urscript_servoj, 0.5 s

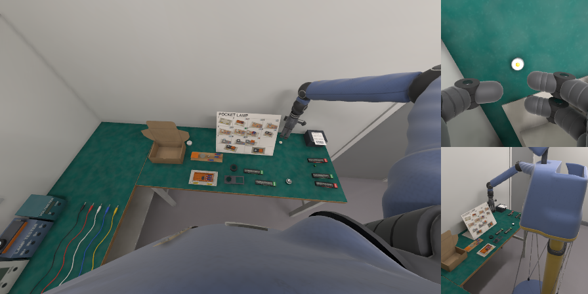R joints 87 52 -121 80 -57 4 -26, 778 -539 99, -1 1 -100, -82 57 1, 24, tips 0 -24 159, 15 23 160, -15 23 160. Torso joints 889. Base. Head -5 55. Camera 129 -16 934, 57 -5 -82, -9 -100 -1
servoj([1.5172, 0.9068, -2.1181, 1.3916, -0.9896, 0.0701, -0.4492])
rq_move(214)
set_thumb([0.000, -0.024, 0.159])
set_index([0.015, 0.023, 0.160])
set_middle([-0.015, 0.023, 0.160])
set_torso([0.889])
set_base([0.000, 0.000, 0.0000])
set_head([-0.0866, 0.9600])

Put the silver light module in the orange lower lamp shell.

servoj([1.4188, 0.8638, -2.1212, 1.3135, -0.8972, 0.0604, -0.4498])
set_thumb([0.000, -0.024, 0.158])
set_torso([0.890])
set_base([0.000, 0.000, 0.0003])
